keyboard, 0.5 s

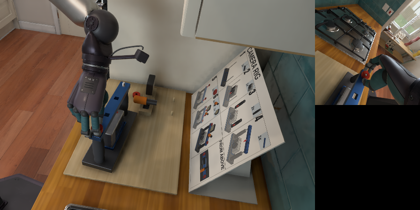R -101 477 422, 1 100 1, -18 1 -98, 21, tips 13 28 124, 24 64 125, 6 64 125, -10 42 56, -22 42 51. Camera 643, 7 68 73, 99 -10 0

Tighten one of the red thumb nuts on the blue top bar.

> w1 e11 x15 thumb 1 1 0 index 0 1 0
